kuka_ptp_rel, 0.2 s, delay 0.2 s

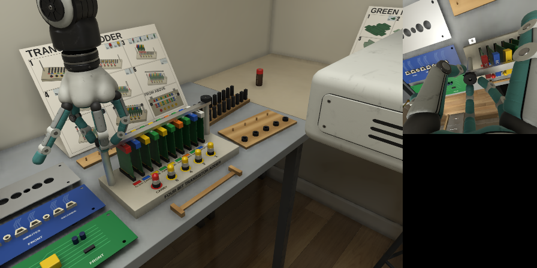R joints -31 44 95 0 40 -170, 548 292 139, 0 0 -100, -94 -35 0, 34, tips 0 -25 146, 113 -36 129, 15 20 147, -15 20 147, -112 -36 130. Torso joints 783. Base. Camera 29 490 441, 64 -58 -50, -69 -72 -4

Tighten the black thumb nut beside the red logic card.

PTP_REL {A1 -0.05, A2 0.00, A3 0.03, A4 -0.17, A5 -0.08, A6 1.68}
GRIP(23.8)
SET_thumb({thumb_x 0.0, thumb_y 3.5, thumb_z 0.0})
SET_middle({middle_x -2.4, middle_y -2.9, middle_z 0.0})
SET_ring({ring_x 1.5, ring_y -2.0, ring_z 0.0})
